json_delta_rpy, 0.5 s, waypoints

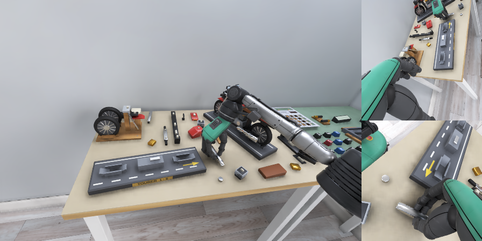R 584 -279 19, -12 -23 -97, -6 97 -22, 10, tips 15 33 124, 23 58 126, 6 59 125, -9 40 63, -21 39 57. L 468 300 293, -1 0 -100, -57 82 0, 96, tips 15 12 123, 21 -106 124, 4 -106 125, -13 -107 122, -28 -104 102. Base. Camera 218 -24 424, 81 -24 -54, -24 -97 7

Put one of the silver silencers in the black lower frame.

{"right": {"position": {"x": -0.3, "y": 0.3, "z": 24.2}, "grip": 0.00, "thumb": {"thumb_x": 1.8, "thumb_y": 17.2, "thumb_z": -5.9}, "index": {"index_x": -1.5, "index_y": -9.1, "index_z": -3.0}, "middle": {"middle_x": 0.0, "middle_y": -8.9, "middle_z": -4.0}, "ring": {"ring_x": -0.7, "ring_y": 0.5, "ring_z": -5.2}, "little": {"little_x": 0.4, "little_y": 0.6, "little_z": -3.8}}, "left": {"position": {"x": 0.1, "y": -0.1, "z": 0.0}, "rotation": {"roll": 0.2, "pitch": 0.1, "yaw": 0.7}}}
